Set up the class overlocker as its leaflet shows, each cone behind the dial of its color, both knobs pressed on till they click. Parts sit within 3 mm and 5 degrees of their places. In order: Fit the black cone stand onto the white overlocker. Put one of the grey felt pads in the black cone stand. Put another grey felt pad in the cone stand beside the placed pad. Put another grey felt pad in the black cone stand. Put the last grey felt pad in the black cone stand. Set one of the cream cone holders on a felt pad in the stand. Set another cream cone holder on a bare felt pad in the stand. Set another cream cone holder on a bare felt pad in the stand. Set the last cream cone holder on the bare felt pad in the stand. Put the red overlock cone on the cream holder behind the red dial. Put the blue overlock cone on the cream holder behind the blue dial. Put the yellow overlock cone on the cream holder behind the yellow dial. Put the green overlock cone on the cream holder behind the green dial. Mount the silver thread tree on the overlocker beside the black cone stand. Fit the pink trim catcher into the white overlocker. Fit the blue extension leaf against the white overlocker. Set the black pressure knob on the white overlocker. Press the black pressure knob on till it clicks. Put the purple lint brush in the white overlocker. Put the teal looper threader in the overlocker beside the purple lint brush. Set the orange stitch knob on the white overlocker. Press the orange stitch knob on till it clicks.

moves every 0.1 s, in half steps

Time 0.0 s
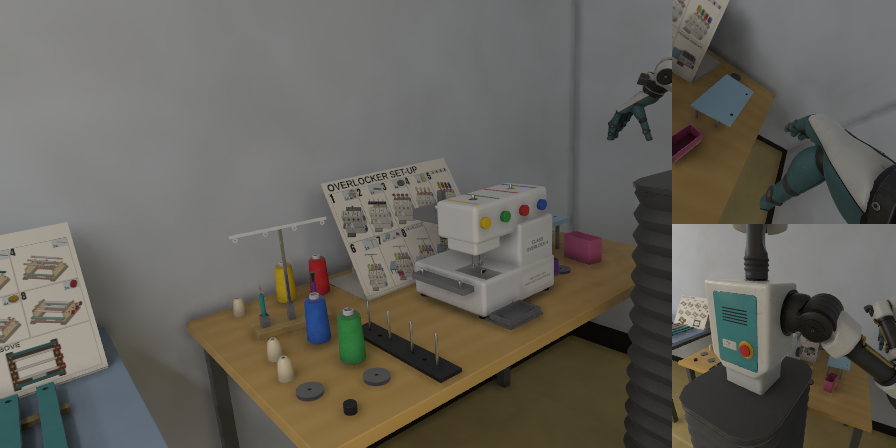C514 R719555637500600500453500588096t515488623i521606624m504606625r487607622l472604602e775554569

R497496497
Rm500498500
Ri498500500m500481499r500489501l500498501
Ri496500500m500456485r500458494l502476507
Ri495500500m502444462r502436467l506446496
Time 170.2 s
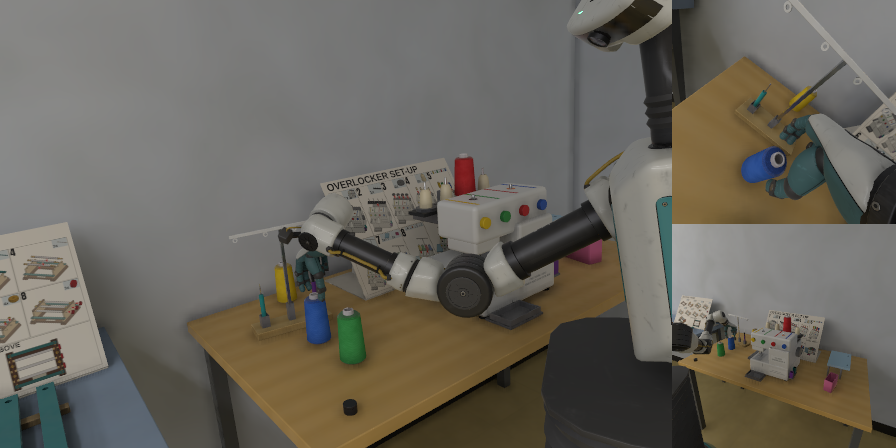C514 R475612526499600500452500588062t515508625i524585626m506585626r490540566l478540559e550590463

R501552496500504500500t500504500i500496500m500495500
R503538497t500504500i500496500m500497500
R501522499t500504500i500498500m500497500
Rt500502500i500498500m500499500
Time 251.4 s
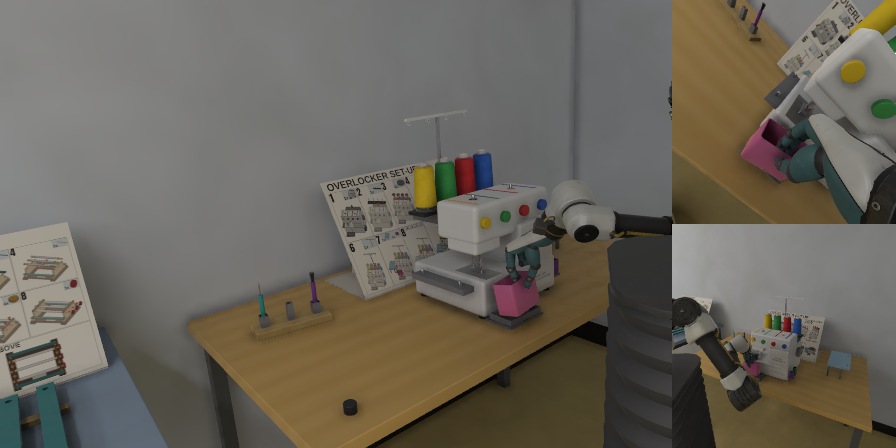C514 R596616521501600504436497577000t515541624i524553625m507553625r490543556l478541551e687582480

R513494521520522522500t502517493m498490495
R509498511516516521500
R503504503512510514500
R500512500
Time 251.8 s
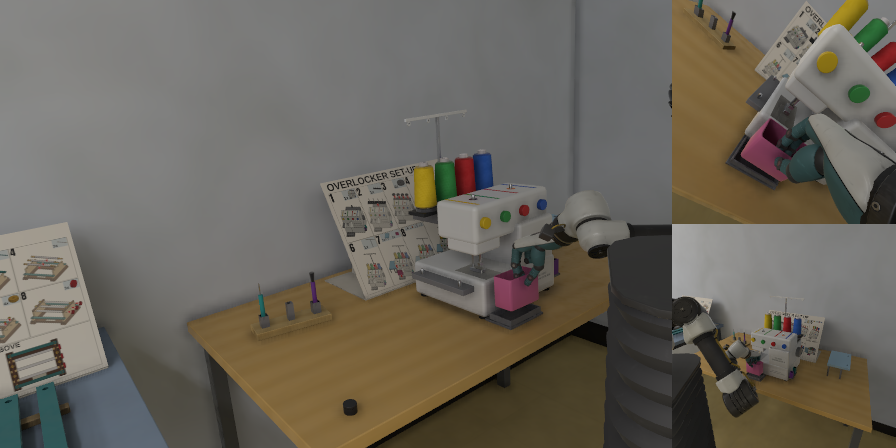C514 R598616524490598514445483582000t515540624i524554625m506553625r490543556l478541551e693580475

hold
R496504499
hold
R499498499
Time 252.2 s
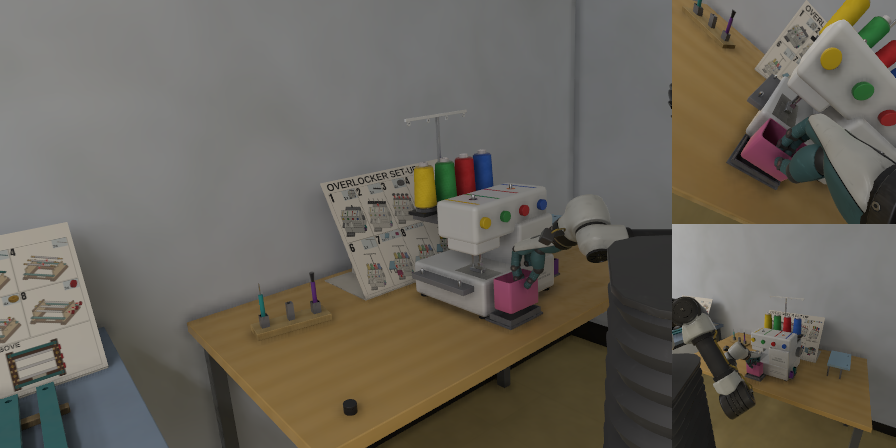C514 R597617524490598515445482582000t515540624i524554625m506553625r490543556l478541551e692581472

hold
hold
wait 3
R494500500
hold
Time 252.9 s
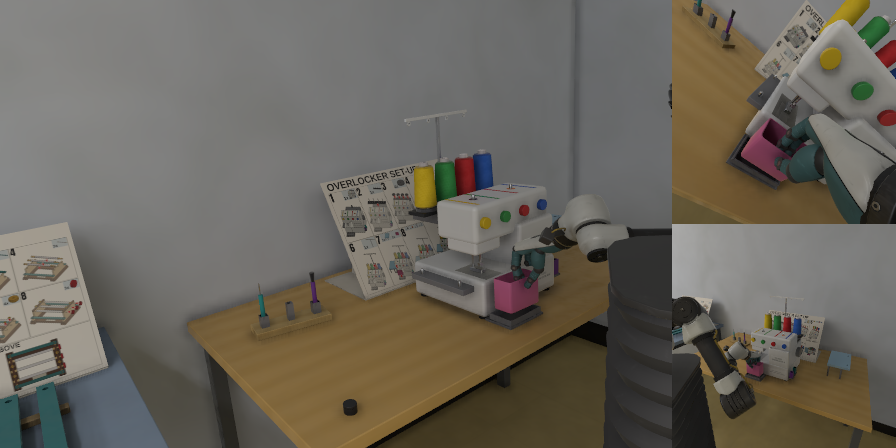C514 R597617524490598515445482582000t515540624i524554625m506553625r490543556l478541551e692581473

hold
hold
R497498497501500501500
R497502497504496501500
R499506499504494501500
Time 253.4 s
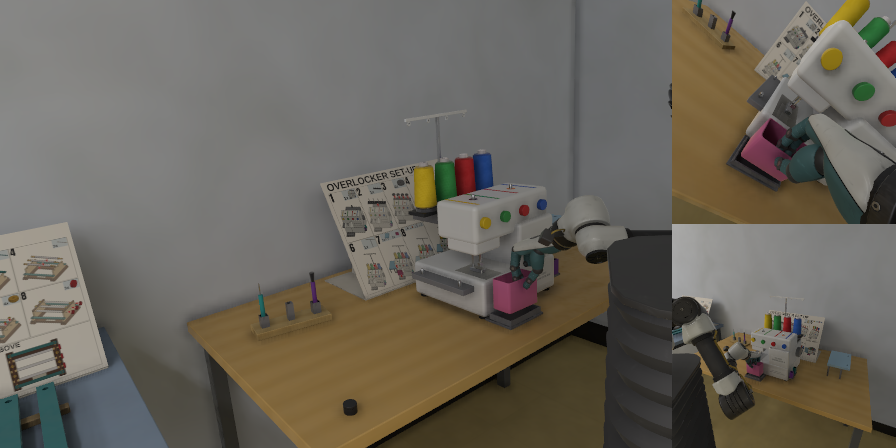C514 R597618524490598516445481581000t515540624i524554625m506553625r490543556l478541551e692582472

R499508499
R499508499
R497510497
R497510497
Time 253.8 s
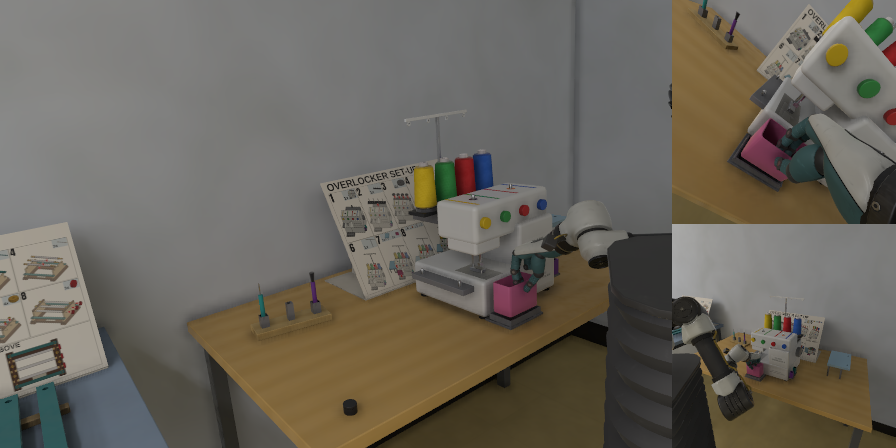C514 R597620524489598516443480580000t515540624i524554625m506553625r490543556l478541551e692581470

R496508499
R497508500
R499508499
R499510499
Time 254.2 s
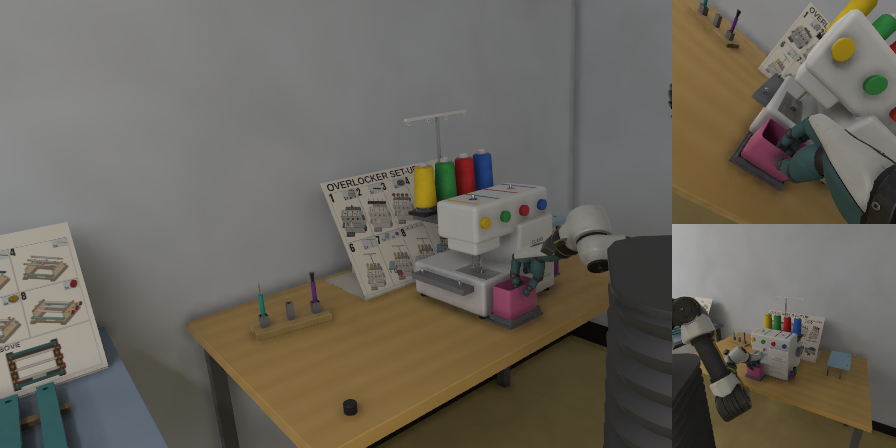C514 R597622524489598517443480580000t515540624i524554625m506553625r490543556l478541551e692582469

R499508499
R499506499
R499502499
hold
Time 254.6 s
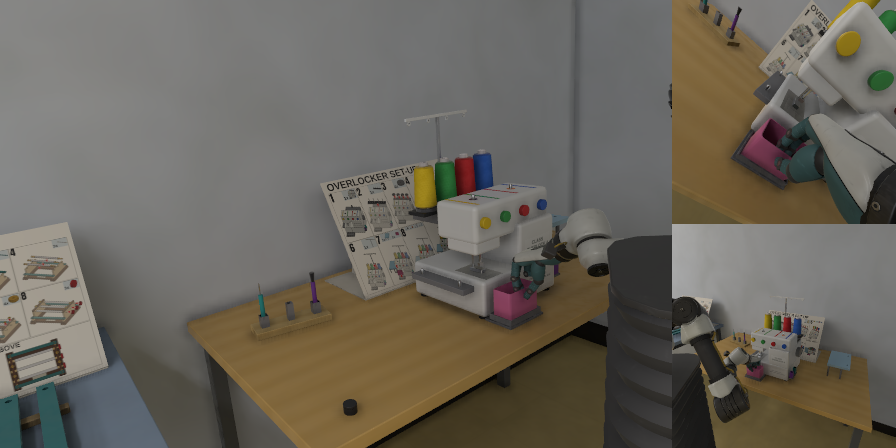C514 R597624524489598516443480580000t515540624i524554625m506553625r490543556l478541551e691583468

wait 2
Rt501512496i499495498m499494497
Rt500503499i500499499m500499499
Rt500498500i500502500m500501500
Rt500497500i500504500m500504500
Rt500493500i500507500m500507500r500500501l500500501
Rt500492500i500507500m500508500r500500503l500500503
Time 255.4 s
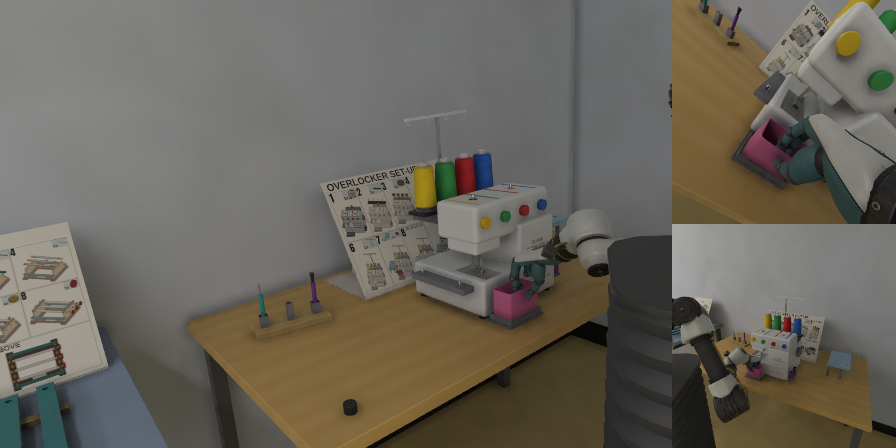C514 R597624524489598517443480580005t515537624i524558625m506557625r490543556l478541551e691583468

Rt500494500r500499504l500499503
Rm500502500r500498507l501498505
Rl500499503
Rr500500503l500500503
